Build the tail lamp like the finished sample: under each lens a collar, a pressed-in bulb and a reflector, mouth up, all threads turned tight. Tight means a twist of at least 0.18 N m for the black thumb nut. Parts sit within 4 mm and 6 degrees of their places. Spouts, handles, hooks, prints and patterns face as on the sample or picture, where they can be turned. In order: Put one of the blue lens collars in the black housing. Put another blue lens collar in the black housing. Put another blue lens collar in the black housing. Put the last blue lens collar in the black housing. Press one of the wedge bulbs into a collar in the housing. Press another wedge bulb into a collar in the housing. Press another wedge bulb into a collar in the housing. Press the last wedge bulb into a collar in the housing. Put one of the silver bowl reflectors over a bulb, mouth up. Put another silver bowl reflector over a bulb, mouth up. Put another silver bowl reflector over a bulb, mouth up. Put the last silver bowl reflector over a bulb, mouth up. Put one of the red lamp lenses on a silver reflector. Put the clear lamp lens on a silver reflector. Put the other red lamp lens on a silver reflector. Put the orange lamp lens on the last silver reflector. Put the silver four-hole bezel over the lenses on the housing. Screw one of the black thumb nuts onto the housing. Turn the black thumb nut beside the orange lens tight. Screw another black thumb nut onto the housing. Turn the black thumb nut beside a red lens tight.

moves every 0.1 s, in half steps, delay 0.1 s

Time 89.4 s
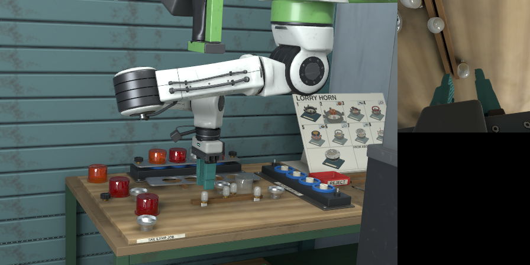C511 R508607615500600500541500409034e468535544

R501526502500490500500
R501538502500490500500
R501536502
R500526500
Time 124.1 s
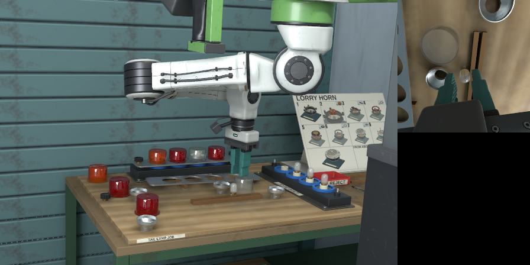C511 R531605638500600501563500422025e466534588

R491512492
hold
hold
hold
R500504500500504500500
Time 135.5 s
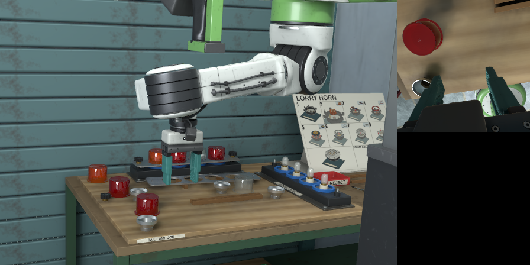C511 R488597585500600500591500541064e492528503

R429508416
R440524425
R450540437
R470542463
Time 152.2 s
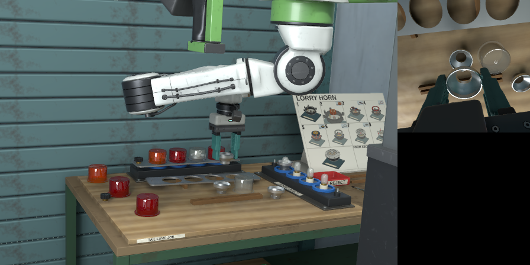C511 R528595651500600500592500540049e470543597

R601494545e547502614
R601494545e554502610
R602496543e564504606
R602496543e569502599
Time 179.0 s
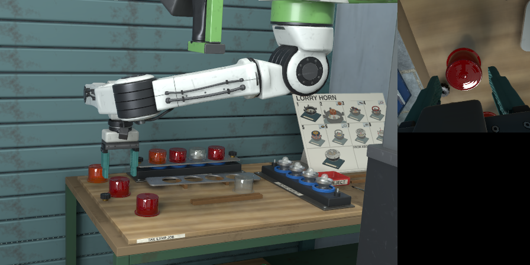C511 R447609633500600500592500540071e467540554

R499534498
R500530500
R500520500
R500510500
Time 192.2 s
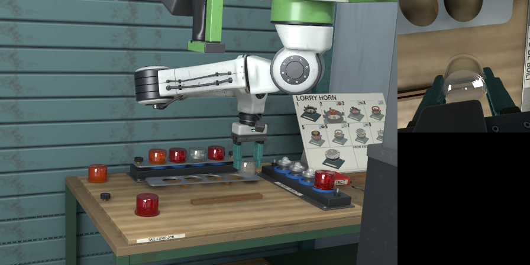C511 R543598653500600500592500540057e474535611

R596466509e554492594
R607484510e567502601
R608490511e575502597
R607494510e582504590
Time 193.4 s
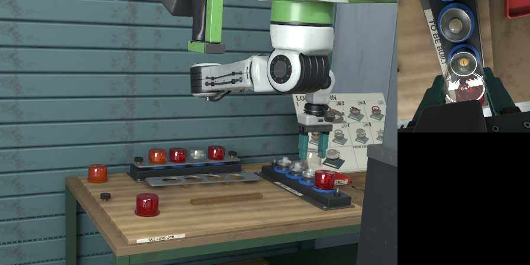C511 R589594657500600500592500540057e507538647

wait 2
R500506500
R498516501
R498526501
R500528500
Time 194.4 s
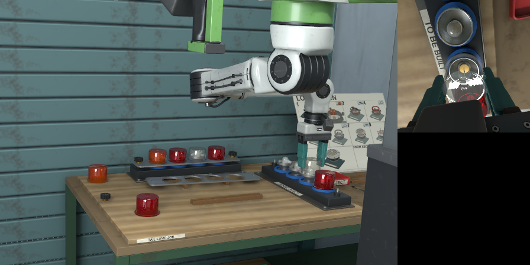C511 R589601658500600500592500540057e507542646

hold
R500504500
R500512500
R502516499
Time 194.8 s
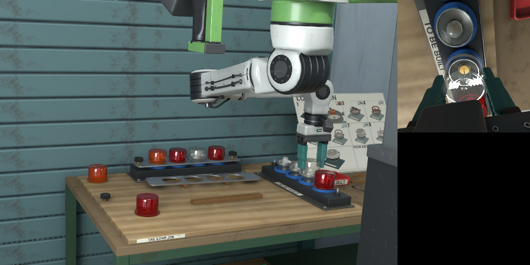C511 R589602658500600500592500540057e507543646

R502516499
R500516500
R500514500500500500511e499502498
R500508500e500498500
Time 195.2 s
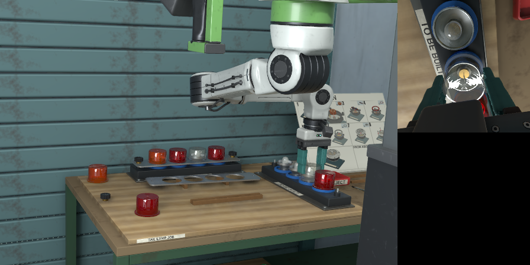C511 R589606658500600500592500540057e507544646

hold
hold
hold
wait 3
R500486500
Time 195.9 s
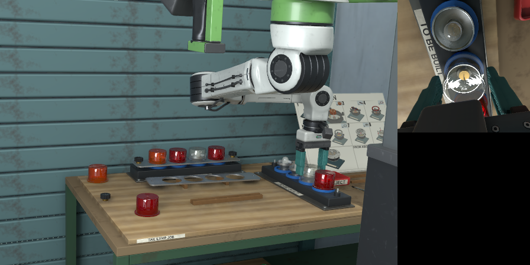C511 R589606658500600500592500540068e507544646

R499470498
R488448492
R471436485500500500503
R442452471e444468467
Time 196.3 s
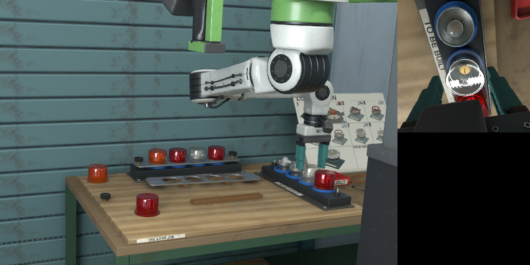C511 R586596656500600500592500540068e504539645

R415478455e419480438
R401494448e409490418
R400500447e407492403
R400504447
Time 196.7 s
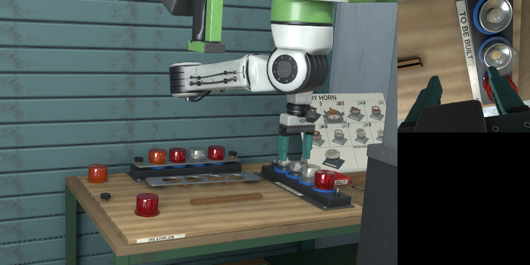C511 R569593648500600500592500540071e485536628

R400504447
R401502448
R400502447e437480361
R400502447e450482352
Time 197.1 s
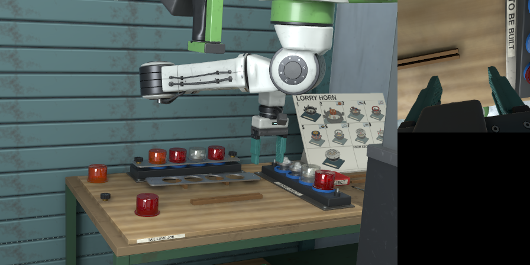C511 R547594636500600500592500540071e469534601

R400502447e463494340
R400502450e481508336
R400504450e498516337
R400504447e511504343
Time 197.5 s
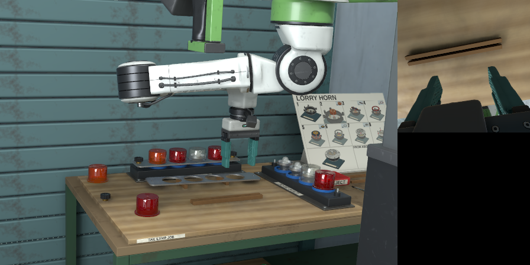C511 R526595625500600500592500540071e465535565

R400502447
R400500447
R400502447e539490381
R398502448e542494396
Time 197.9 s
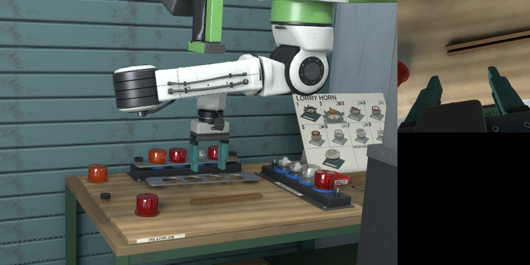C511 R504595614500600500592500540071e471532536

R400504450
R401506448
R404512449
R418530458
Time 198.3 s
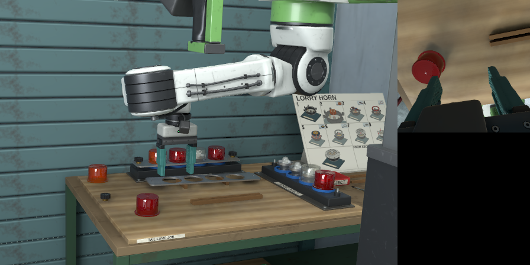C511 R483597603500600500592500540071e479531519

R437548468
R464548481
R485534492e503510500
R497518500
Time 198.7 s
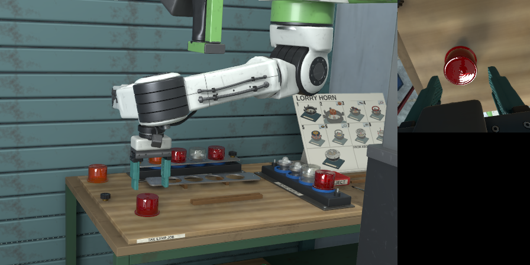C511 R471606597500600500592500540071e482535516

hold
hold
hold
R500506500
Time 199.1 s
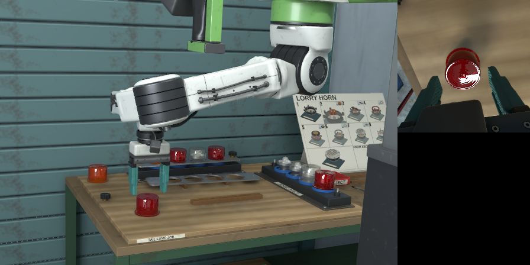C511 R471607597500600500592500540071e482535516

R499516498
R499528498
R499534498
R500530500
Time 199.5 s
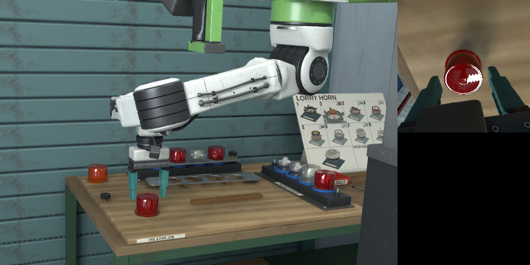C511 R471613597500600500592500540071e482538516

R500520500
R500510500
hold
hold
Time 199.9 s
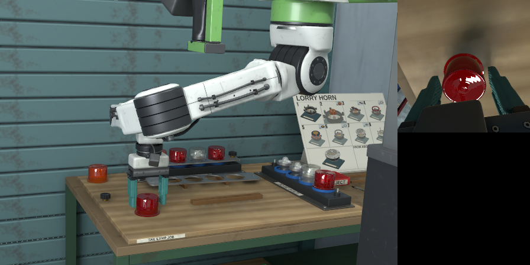C511 R471615597500600500592500540071e483540517

R500498500500500500481
hold
hold
hold
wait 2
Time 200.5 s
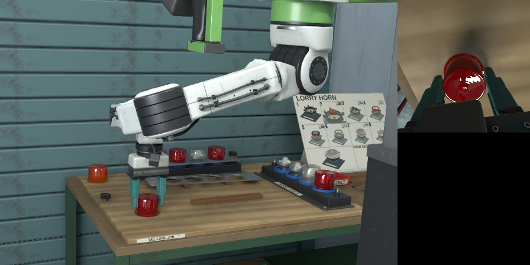C511 R471615597500600500592500540057e483540517

hold
hold
R500500500500500500494
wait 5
R500486500
R501470502
R505444503
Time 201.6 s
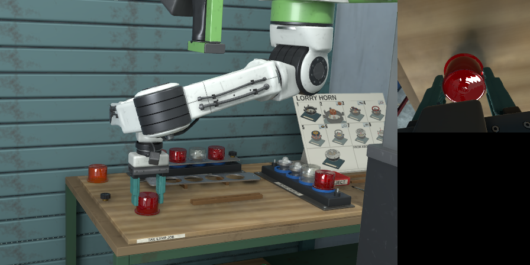C511 R471611597500600500592500540057e482538516

R512424508
R527414519e484450512
R548420533
R568444547
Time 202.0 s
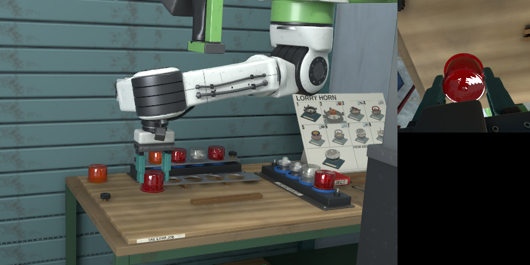C511 R477595601500600500592500540057e479529519

R583472558
R590490562e458506580
R590496562e457506591
R590498562e462518605
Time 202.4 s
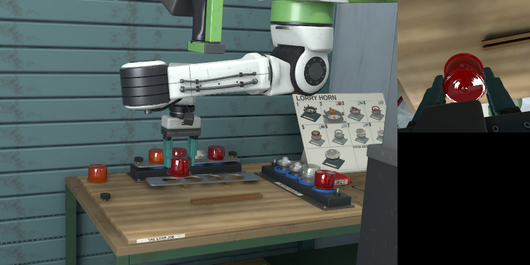C511 R495592614500600500592500540057e471529535

R591498564e469536616
R591496564
R590496562
R590496562
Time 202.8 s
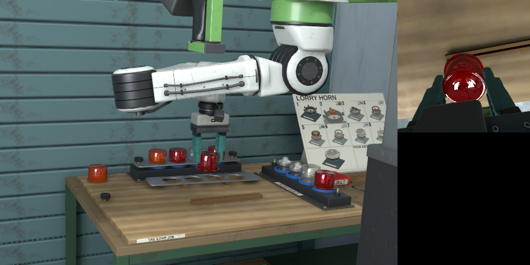C511 R514591627500600500592500540057e465535561

R591496561
R591496564e514512643
R590498562e525506640
R590498562e535508634
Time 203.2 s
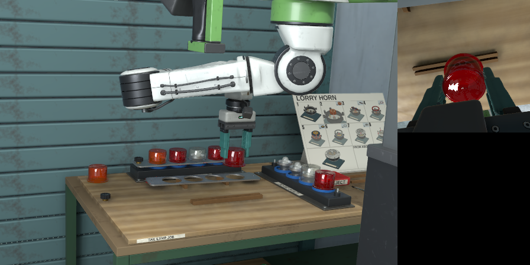C511 R534590641500600500592501540057e468538592

R591496561e543504627
R591496564
R591496564
R590496562
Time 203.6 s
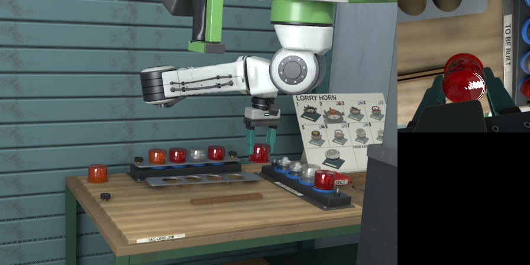C511 R553590654500600500592500540057e479539619

R588496561
R588498561e575494588
R587500559e574492578
R579504556e571496565
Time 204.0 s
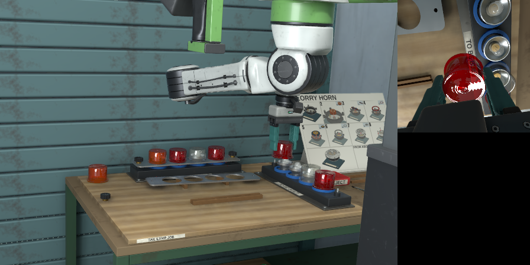C511 R574590669500600499592500540057e495538638

R565510547
R541518528
R516522510
R503516503
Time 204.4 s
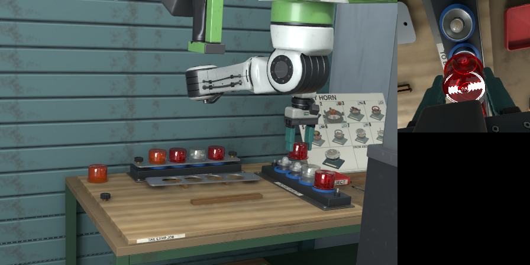C511 R582593674500600500592500540057e505540645

hold
hold
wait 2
R500508497
R499516498
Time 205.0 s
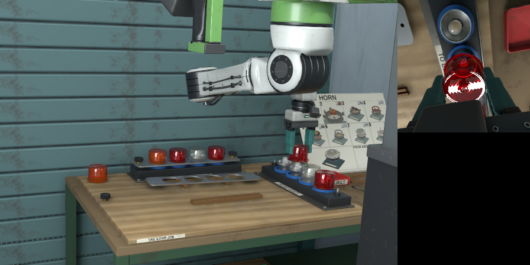C511 R582595674500600500592500540057e505541645

R500524500
R500528500
R500524500
R500514500
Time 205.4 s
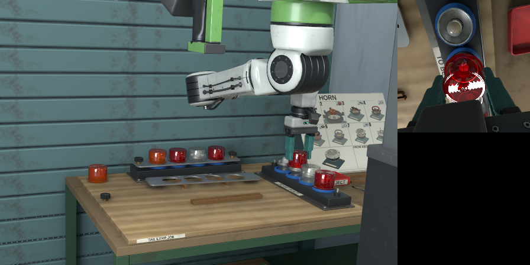C511 R582600674500600500592500540057e505544644

hold
hold
hold
R500504500
R500512500
